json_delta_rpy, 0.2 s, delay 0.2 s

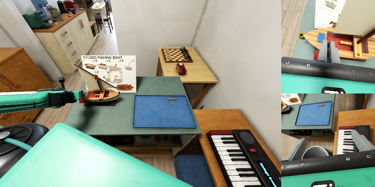R 381 -437 436, 52 55 -66, 60 -78 -18, 110. L 415 584 157, 71 29 -64, 38 -92 1, 6. Base. Head 23 48. Camera 124 31 685, 62 26 -74, 39 -92 0

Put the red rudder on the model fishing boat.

{"right": {"position": {"x": 0.3, "y": 0.3, "z": 0.0}}, "left": {"position": {"x": -0.1, "y": 40.5, "z": 0.0}, "rotation": {"roll": 2.7, "pitch": -6.5, "yaw": -0.1}, "grip": 0.00}}
